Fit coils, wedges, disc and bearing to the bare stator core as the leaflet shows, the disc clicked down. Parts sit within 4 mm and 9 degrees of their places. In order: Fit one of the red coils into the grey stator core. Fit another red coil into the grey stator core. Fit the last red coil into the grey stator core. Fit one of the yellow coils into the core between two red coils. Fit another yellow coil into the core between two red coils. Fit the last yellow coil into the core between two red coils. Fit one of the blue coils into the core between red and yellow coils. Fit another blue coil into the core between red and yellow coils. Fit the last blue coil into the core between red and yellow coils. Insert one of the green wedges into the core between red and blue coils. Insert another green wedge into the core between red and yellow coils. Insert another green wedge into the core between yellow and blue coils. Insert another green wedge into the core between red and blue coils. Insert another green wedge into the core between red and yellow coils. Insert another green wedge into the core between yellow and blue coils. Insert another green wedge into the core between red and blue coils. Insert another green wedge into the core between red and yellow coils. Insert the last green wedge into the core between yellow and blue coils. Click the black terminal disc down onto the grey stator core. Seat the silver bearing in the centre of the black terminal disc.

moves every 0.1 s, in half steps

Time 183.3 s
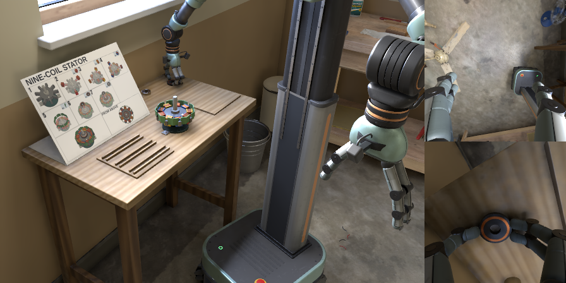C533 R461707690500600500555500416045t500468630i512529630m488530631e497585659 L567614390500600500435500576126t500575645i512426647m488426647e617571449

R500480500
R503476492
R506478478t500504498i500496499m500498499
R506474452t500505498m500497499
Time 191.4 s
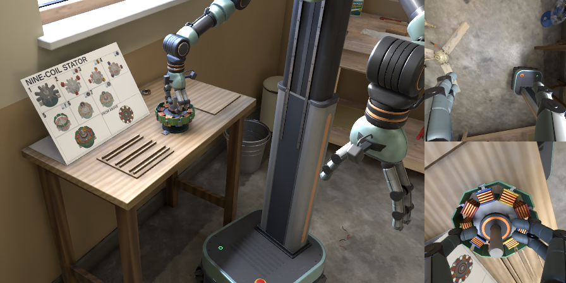C533 R471687596497600497555499417053t500464632i512534633m488534633e524595648 L567614390500600500435500576126t500575645i512426647m488426647e617571449

hold
R500496502
R502486502
R507478513
R521474538500502500500
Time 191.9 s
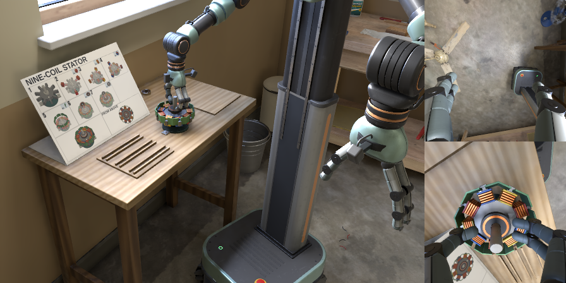C533 R471685597497600497555499417052t500465632i512534633m488534633e524594650 L567614390500600500435500576126t500575645i512426647m488426647e617571449

R527478570500506500500
R514484603500512498500
R488490621500516498500t500503498i500499500m500499500
R458496619500516498500t500508498i500494499m500494499
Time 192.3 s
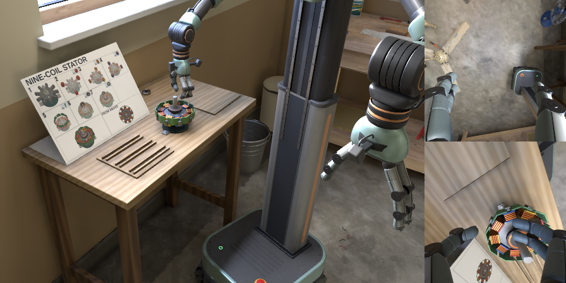C533 R474682615498600498549499413052t500465632i512534633m488534633e515578668 L567614390500600500435500576126t500575645i512426647m488426647e618571449

R437500613500516498500t500503498i500498499m500498499
R421502606500516498500t500506498i500494498m500494498
R416510598502516500500t500512495i500490496m500490496
R408526597502518500500t500516494i500486495m500486495
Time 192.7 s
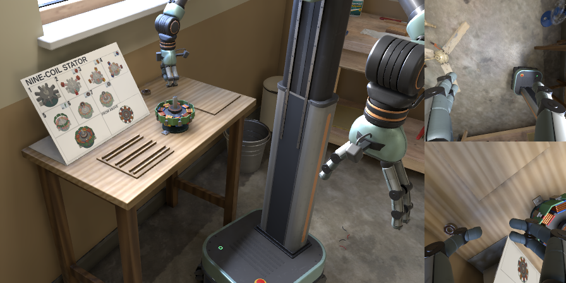C533 R459683637499600499538499408037t500473629i512528631m488528631e495563674 L566614390500600500435500576126t500575645i512426647m488426647e617571449

R408542591502516500500t500495500i500503499m500503499
R419552580500514500500t500489503
R432558571500512500500
R443556562502512500500
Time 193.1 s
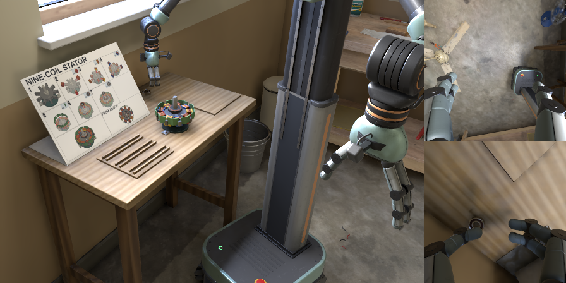C533 R441693655499600499528499404042t500470629i512529630m488529630e493574666 L567614390500600500435500576126t500575645i512426647m488426647e618571449

R452550554502510500500
R467536539502506500500
R488518519
hold
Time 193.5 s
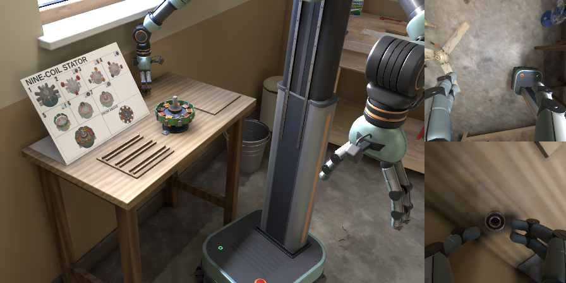C533 R434700663500600499523499403045t500468630i512530630m488530630e488584656 L566614390500600500435500576126t500575645i512426647m488426647e617571449

hold
R502498502
hold
hold
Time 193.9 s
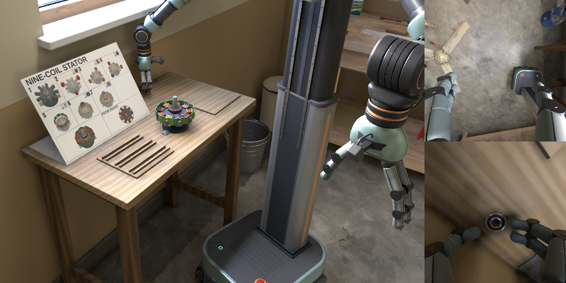C533 R434700663500600500524500403045t500468630i512530630m488530630e488584656 L567614390500600500435500576126t500575645i512426647m488426647e618571449

hold
hold
hold
R502498498
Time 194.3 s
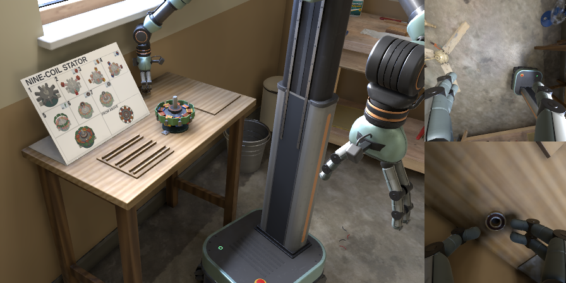C533 R434700663500600500524500403045t500468630i512530630m488530630e488584656 L567614390500600500435500576126t500575645i512426647m488426647e618571449

R502498498
hold
hold
hold
R502504500
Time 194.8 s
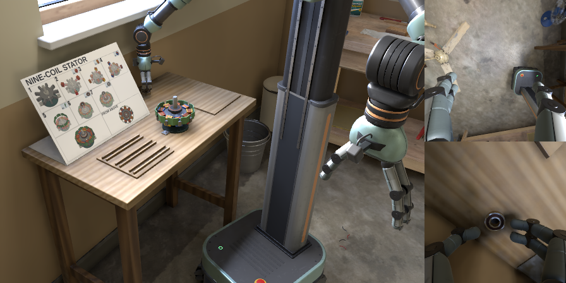C533 R434700662500600500524500403045t500468630i512530630m488530630e489584656 L567614390500600500435500576126t500575645i512426647m488426647e618571449

R502510502500502500500
R504520502
R504528504
R504524502
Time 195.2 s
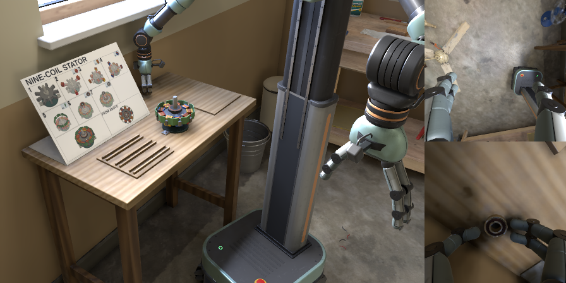C533 R434705663500600500523500403045t500468630i512530630m488530630e487587652 L567614390500600500435500576126t500575645i512426647m488426647e618571449

R502516500t500502499i500496500m500496500
R502506500500500500500t500503499i500495500m500495500
Rt500507500
Ri500495500m500495500
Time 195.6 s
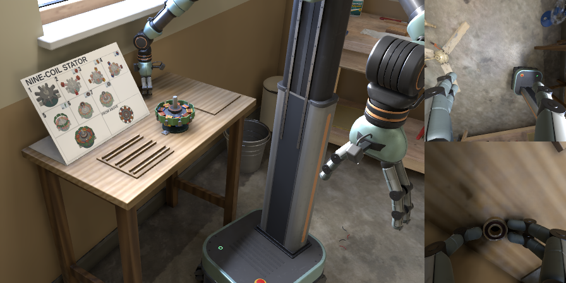C533 R435706663500600500523500403037t500472629i512526630m488526630e486589649 L567614390500600500435500576126t500575645i512426647m488426647e618571449

Ri500495500m500495500
hold
Rt500498500i500500501m500500501
Rt500501498i500498499m500498499
